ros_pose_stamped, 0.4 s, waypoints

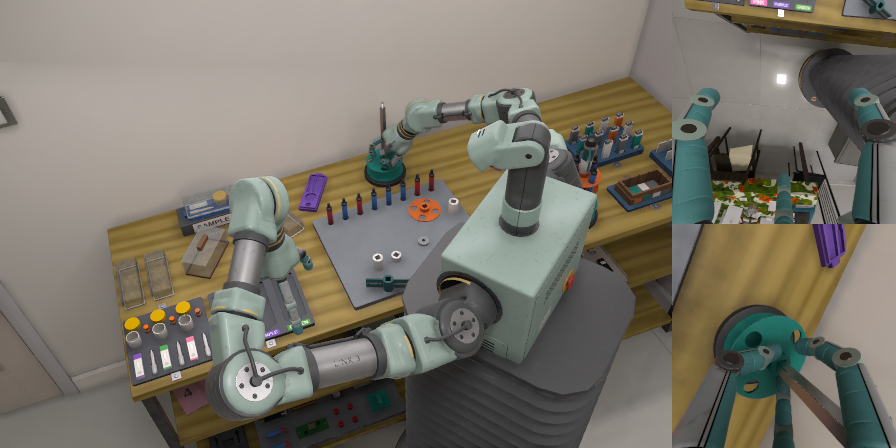R 633 -468 77, 54 5 -84, 71 -56 42, 29, tips 0 -12 146, 20 11 147, -29 16 147. L 338 302 463, 0 0 -100, 0 -100 0, 142, tips 0 82 147, 71 -41 147, -71 -41 147. Base. Camera -240 797 1429, 45 -52 -73, -81 -58 -8
right_pose: {position: {x: 0.6327, y: -0.4681, z: 0.0772}, orientation: {x: 0.845, y: 0.454, z: 0.259, w: 0.110}}
right_gripper: {position: 0.0289}
right_thumb: {thumb_x: 0.0000, thumb_y: -0.0118, thumb_z: 0.1460}
right_index: {index_x: 0.0198, index_y: 0.0114, index_z: 0.1470}
right_middle: {middle_x: -0.0288, middle_y: 0.0156, middle_z: 0.1469}
left_pose: {position: {x: 0.3376, y: 0.3015, z: 0.4634}, orientation: {x: 1.000, y: 0.000, z: -0.001, w: 0.000}}
left_gripper: {position: 0.1421}
left_thumb: {thumb_x: 0.0000, thumb_y: 0.0820, thumb_z: 0.1466}
left_index: {index_x: 0.0711, index_y: -0.0411, index_z: 0.1465}
left_middle: {middle_x: -0.0711, middle_y: -0.0410, middle_z: 0.1465}
base: {forward: 0.0000, left: 0.0000, turn_left: 0.000}

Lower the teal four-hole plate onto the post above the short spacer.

right_pose: {position: {x: 0.6320, y: -0.4677, z: 0.0758}, orientation: {x: 0.846, y: 0.454, z: 0.259, w: 0.110}}
right_gripper: {position: 0.0304}
right_thumb: {thumb_x: 0.0000, thumb_y: -0.0117, thumb_z: 0.1470}
right_index: {index_x: 0.0202, index_y: 0.0120, index_z: 0.1469}
right_middle: {middle_x: -0.0366, middle_y: 0.0197, middle_z: 0.1469}
left_pose: {position: {x: 0.3374, y: 0.3018, z: 0.4634}, orientation: {x: 1.000, y: 0.000, z: 0.000, w: 0.001}}
base: {forward: 0.0002, left: 0.0001, turn_left: 0.001}
